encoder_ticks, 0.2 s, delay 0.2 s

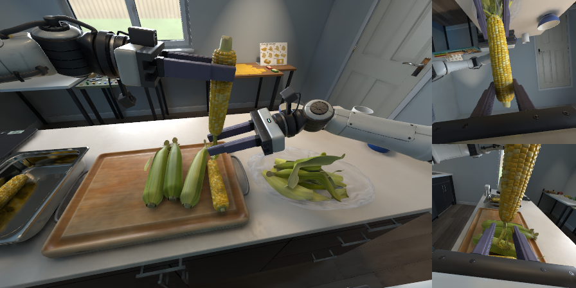R joints 77 66 -80 113 145 -38 -67, 453 -72 188, 15 94 -30, 99 -16 0, 44. L joints 112 34 -101 94 5 38 102, 450 -99 372, -9 -99 -14, 100 -9 -2, 43. Torso joints 391. Base. Head -12 41. Camera 152 -18 453, 74 -16 -66, -21 -98 0
2919,2800,1136,3329,3699,1611,1287,44,3327,2439,898,3118,2104,2481,3208,43,391,0,0,2048,1913,2515

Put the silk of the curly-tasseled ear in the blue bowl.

2917,2799,1138,3326,3700,1610,1286,5,3327,2440,898,3118,2104,2481,3208,4,391,0,0,2048,1911,2514
